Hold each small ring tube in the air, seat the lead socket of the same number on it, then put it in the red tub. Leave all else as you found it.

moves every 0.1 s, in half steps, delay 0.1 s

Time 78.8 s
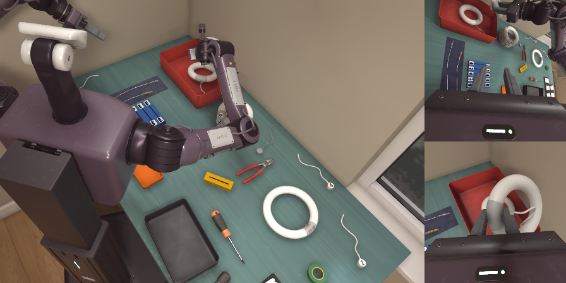C554 R505730527498567574597485516029e535710412 L418691494575566502546451426033e314680452

R499498498
hold
R499500498
R499510498
R501526497
R501550497499500498500
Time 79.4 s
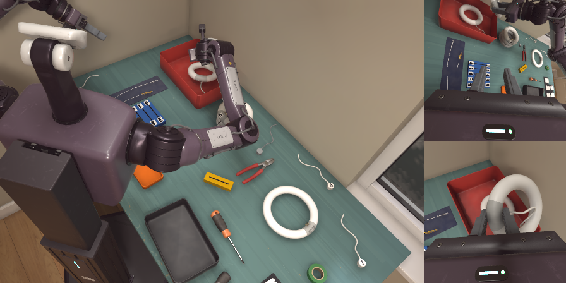C554 R505731528498568574598485516029e535711412 L418691494575566503546451426033e314680452

R499570498
R499580498
R499580498e492532482
R499574498
R501564497
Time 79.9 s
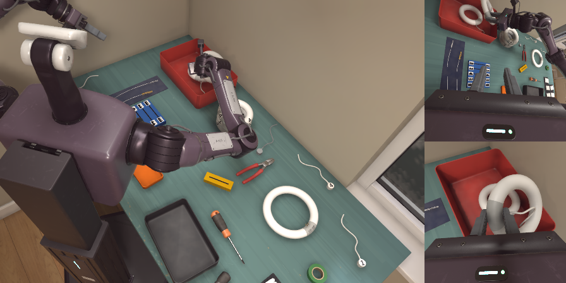C554 R505750528499568573597484516029e535717407 L418691494575566503546451426033e314680452

R509550495
R513538494
R515530495
R515524495
R511514496
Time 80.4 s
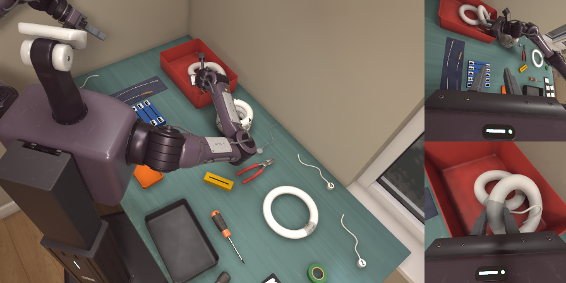C554 R507764527499568573597484516029e534721403 L418691494575566503546451426033e314680452

R507508496
R503504497
R501500497
hold
hold
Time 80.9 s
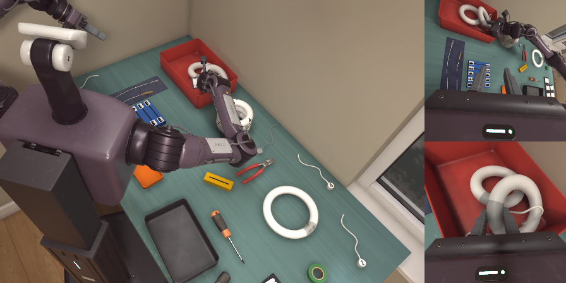C554 R509767527499568573597484516029e535721403 L418691494575566503546451426033e314680452

R499500498500500500514
hold
hold
hold
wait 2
R501496496
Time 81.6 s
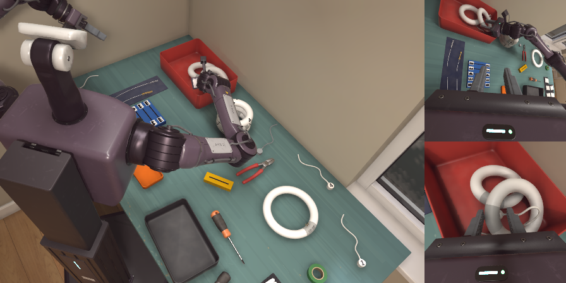C554 R509767527499568573597484516043e535721403 L418691494575566502546451426033e314680452

R502492493
R501482489
R501470485
R500450487
R499428492
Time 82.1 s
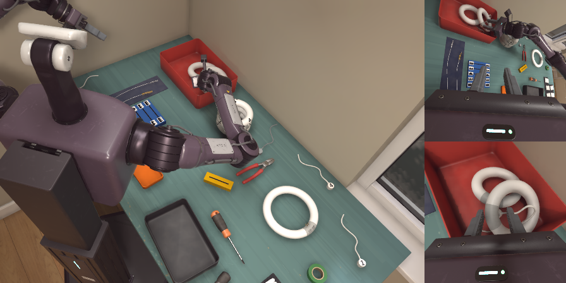C554 R509762525499568573597484516043e536720401 L418691494575566502546451426033e314680452

R501414496
R499408498
R500420500
R499444498
R499468498
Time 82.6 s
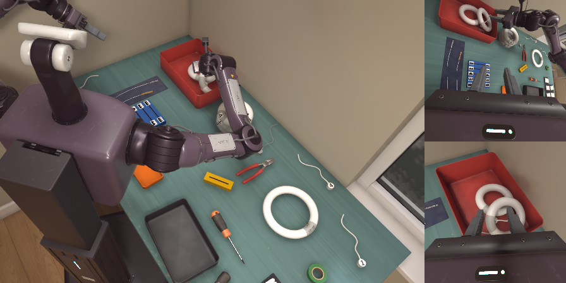C554 R509741524499568574597484516043e538714405 L418691494575566503546451426033e314680452

R499486498
hold
hold
R509500489498502501509
R520504478497504503500
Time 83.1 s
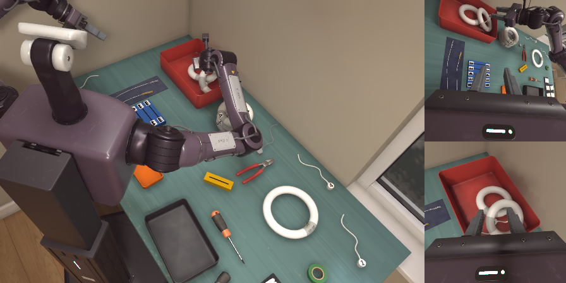C554 R509738524499568573597484516043e538712406 L418691494575566502546451426033e314680452

R535508460495506504500
R550512443491510505500
R564516429487512506500e524494452
R573518422487514506500
R576518419486516507500
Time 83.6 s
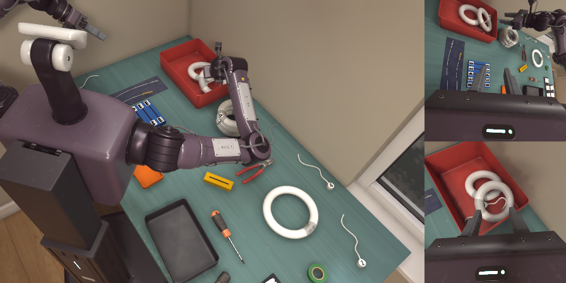C554 R522741510502574568599490509052e543711396 L418691494575566502546451426033e314680452

R574518420486516507500
R574520420486514507500
R574522420486514507500
R571526423487514506500
R566532427487514506500
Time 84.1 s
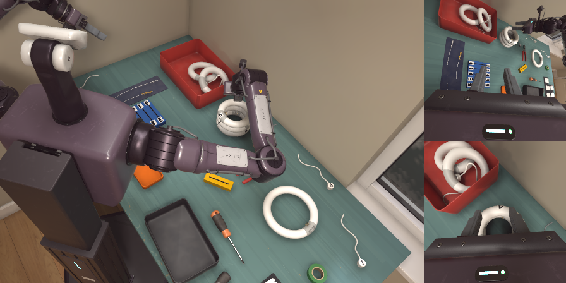C554 R544748486506583556600497494052e551701375 L418691494575566502546451426033e314680452

R556534436489512506500
R544532451493508504500
R531526466494506502500 L497500499
R517516477496504501500
R507506489
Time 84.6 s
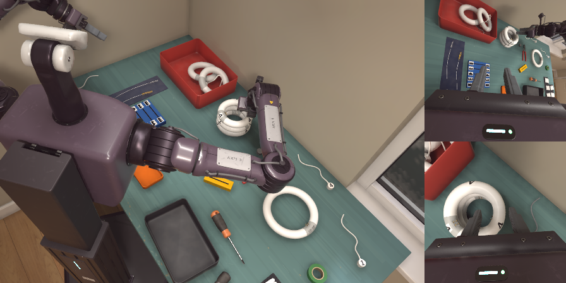C554 R555756475506587550599501486052e552693366 L418691494575566503546451426033e314680452

hold
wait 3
R497498497
hold
hold
hold
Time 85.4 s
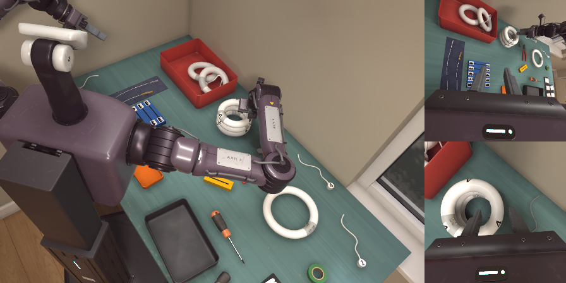C554 R555756474506587550599501486052e552693365 L418691494575566503546451426033e314680452

R502512499
R505526502
R506536511499500498500
R504540518
R503534516
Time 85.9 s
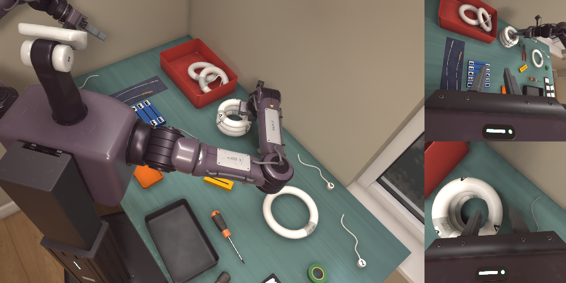C554 R557763476507587549599500486052e552696367 L418691494575566503546451426033e314680452

R501522510500500500500
R499508504
hold
hold
hold
R499498498500500500460 L497498499500500500532
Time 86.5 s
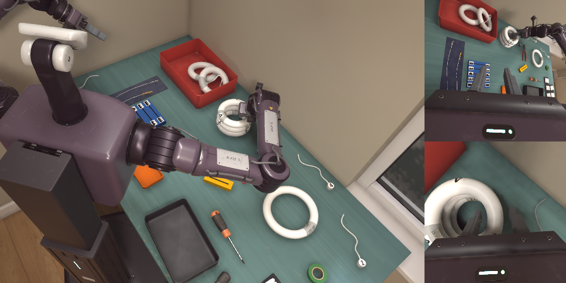C554 R557767479507587549599500486052e551700370 L418691494575566503546451426033e314680452

R499498498500500500460
R499498498500500500460
R497498499500500500460
R497498499500500500467
hold
R499498496
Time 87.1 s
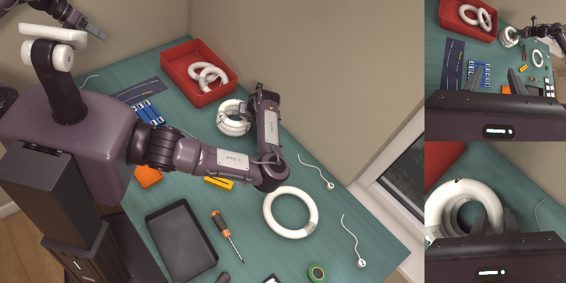C554 R557767479507587549599500486032e551701370 L418690494575566502546451426056e314680452

hold
L501500497
R499490498 L508502497501500496500
R499478498 L518506496499498492500
R496460499503500501500 L535512496497496484500
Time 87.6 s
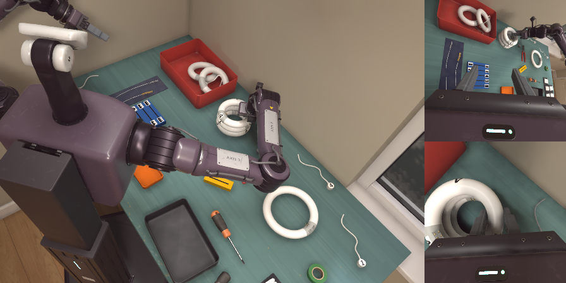C554 R557766479507587549599500486032e551700370 L420691494576565503545450426065e314680452

R490448501503500503500 L552518497495496474500
R478440510503500509500 L566524496495496468500
R462440519506498517500 L575528497494494464500
R445446530510498524500 L580528498491494463500
R430454537515498531500 L580526498491494463500
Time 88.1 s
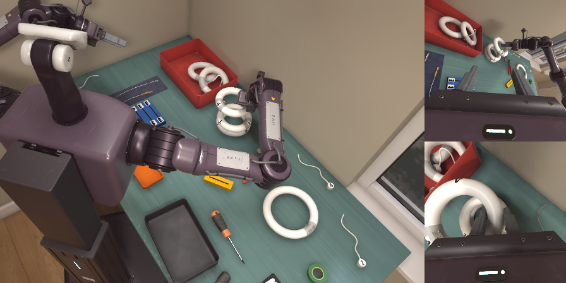C554 R551752482499585553599510487031e551698371 L437697494590543503533436431065e313689451

R423456539516496535500 L579526496493494462500
R423456539516496535500 L577528497493494462500
R423454539516496535500 L576528499493494462500
R421454540516496535500 L576528499493492462500
R423454541516498535500 L578528499493492462500
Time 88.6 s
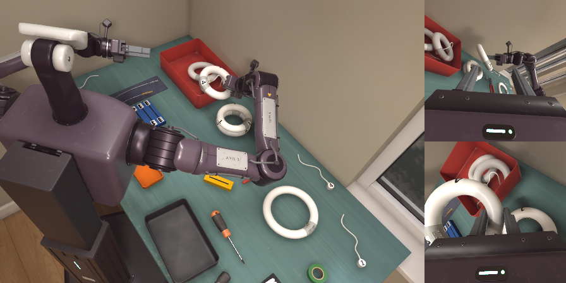C554 R529739495469570565589545495031e549705377 L461706493600507507509422438065e324710454

R427456540516498535500e483540531 L575528497494494464500
R434460535515496531500e481540530 L567524498495494468500e568566500
R443464530511496526500 L556520498495494472500e563556497
R458472519508498518500 L539514497497496478500e549542496
R474482509506500511500 L522510497497498486500
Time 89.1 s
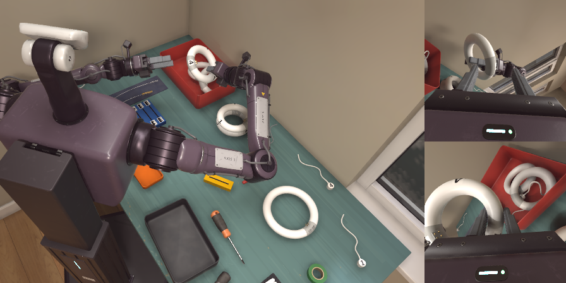C554 R514730504452552571576565503032e546712382 L478712493598481511491419443065e338725454

R486490503504500505500 L508504497
hold
R497498499501500502500
L497498499
hold
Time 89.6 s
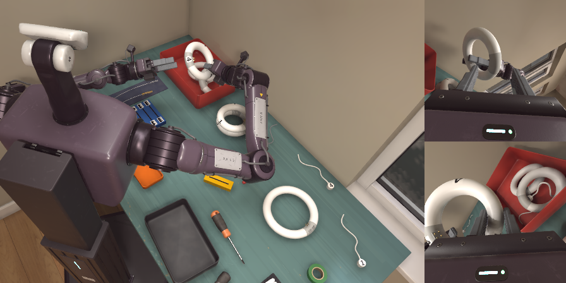C554 R511729505450549572573568504032e545714383 L480713493597478512488419443065e342728453

hold
hold
L495496498
hold
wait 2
L508496499
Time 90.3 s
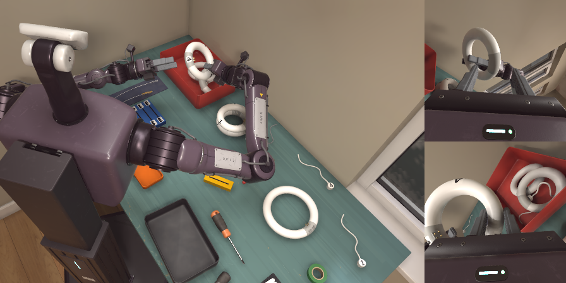C554 R511729505450549572573568504032e545714383 L479712493597478512488419443065e342728453

L523494500502500499500
L536492500
L543492502503498501500
L543490502
L539490502
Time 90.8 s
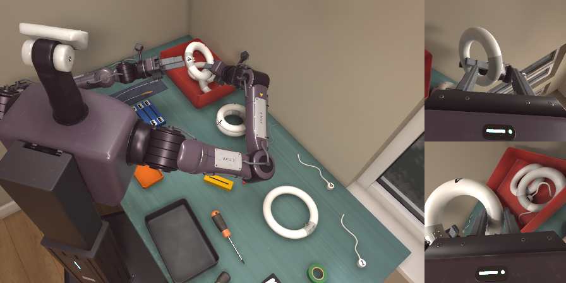C554 R512729505450549572573568504032e545714383 L488711494597478512489420442065e349729455

L528492501
L520492502
hold
hold
hold
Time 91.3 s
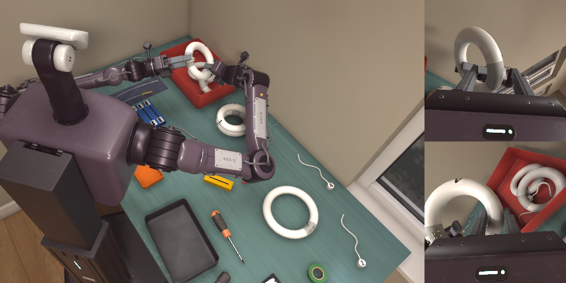C554 R512729505450549572573568504032e545714383 L495709494597478512489420442065e356729458

hold
hold
L499498498500500500460
L499498498500500500460
L497498497502500499460
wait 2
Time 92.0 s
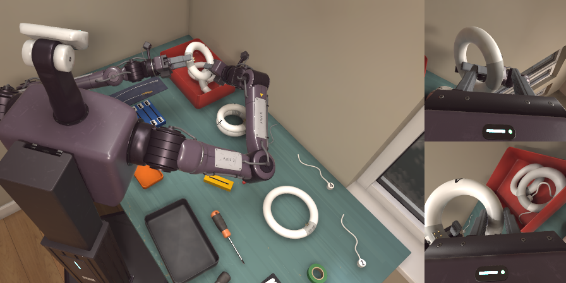C554 R512729505450549572573568504031e545714383 L495709494597478512489420441064e356729458

L497498499500500500460
L497498499500500500460
L497498499500500500470
hold
hold
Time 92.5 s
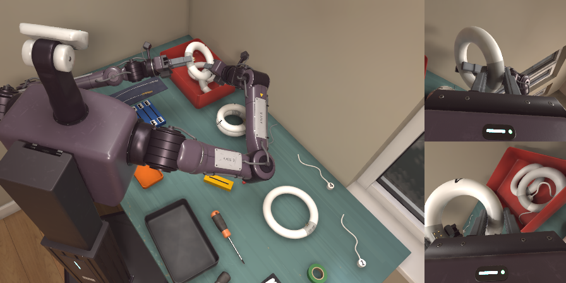C554 R511729505450549572573569504032e545714383 L495710494597478512489420441030e356729458

hold
hold
R497498497499500498517
hold
L497498499500500500500
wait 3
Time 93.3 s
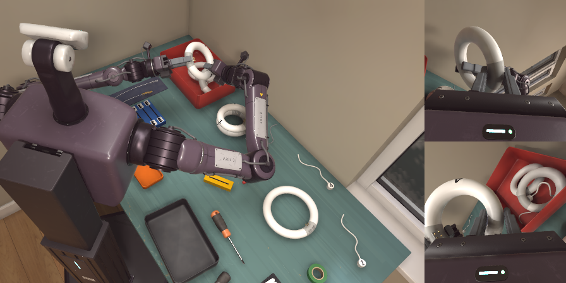C554 R511729505450549572573568504040e545714383 L495710494597478512489420442029e356729458

hold
hold
R503492490
R515482476
R521474463
R522474461
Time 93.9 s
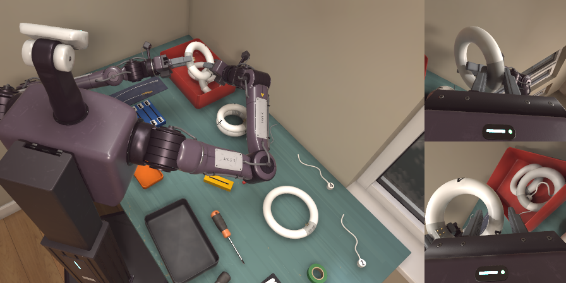C554 R513727503450549572573568504049e546713381 L495710495597478512489420442029e356729458

R517480469
R507490485
hold
hold
hold
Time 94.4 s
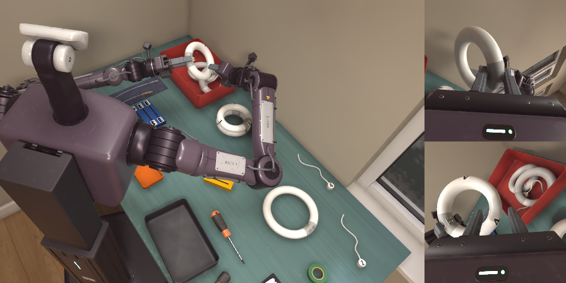C554 R517723497450549572573568504049e548709375 L495710495597478512489420442029e356729458

B498497497
B493489488
B486477475
B479466463
R509498489 B473457454
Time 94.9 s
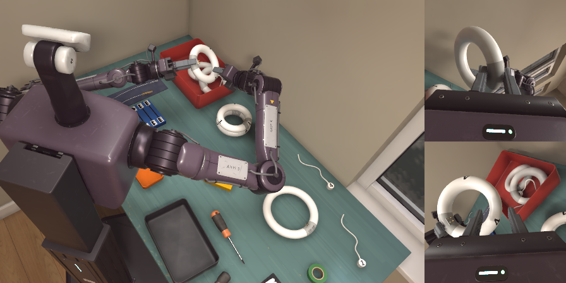C554 R528723487454550574574568500049e555709358 L505710486597478507486419443029e369729454

B469452449
B467450447
B468451447
B471455451
B475462459
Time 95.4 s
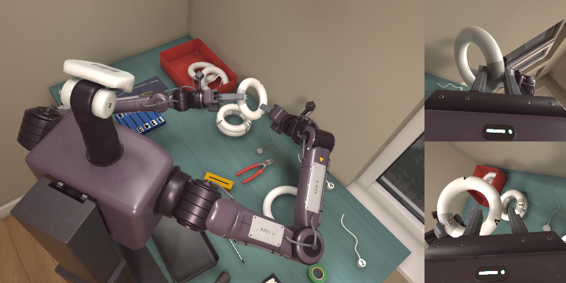C554 R566723443468549581572568487049e568709318 L544709445597478490476420445029e400729442

B482472469
B489483481
hold
hold
hold
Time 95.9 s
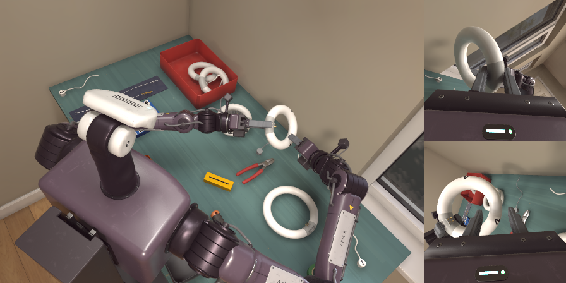C554 R583723416476549584570568480049e573709292 L561709421596478480471420448029e417729431

hold
hold
hold
hold
L494498502
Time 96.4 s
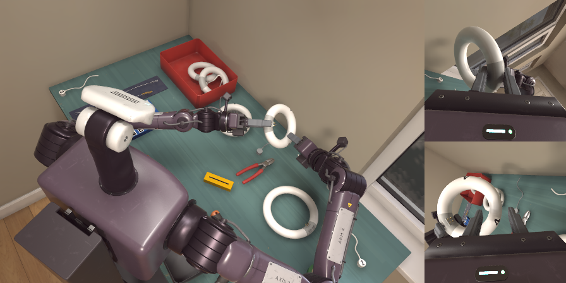C554 R583723417476549584570568480049e573709292 L561709421596478480471420448029e418729432

hold
hold
R507500489499498496500
R518502479497498492500
R534506465497496486500
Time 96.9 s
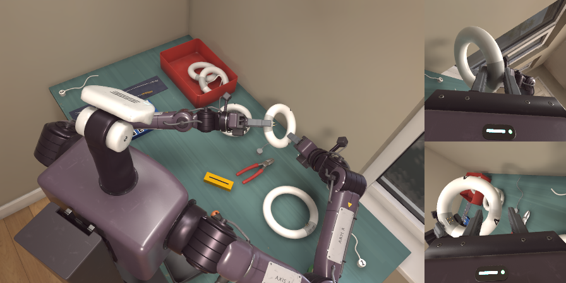C554 R584723416476550583572567480049e573707291 L561710422596478480471420448029e418729432

R553510450495494480500
R567512437492492477500
R575514430491492474500
R576522433492490471500
R572534444492490471500
